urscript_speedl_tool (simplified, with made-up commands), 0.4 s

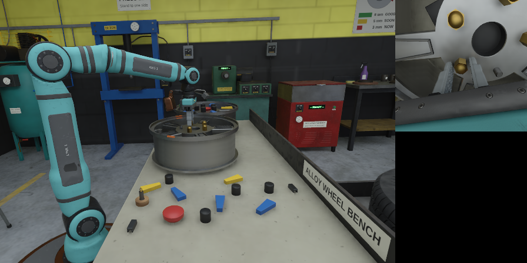R -45 277 1108, 0 100 0, -18 0 -98, 31. Base. Camera 435, -1 28 96, 100 3 0

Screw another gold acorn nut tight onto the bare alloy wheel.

speedl(in_tool([-0.001, 0.001, 0.000, 0.00, 0.00, 0.48]), a=5)
rq_move(255)
set_base([0.000, 0.000, 0.000])
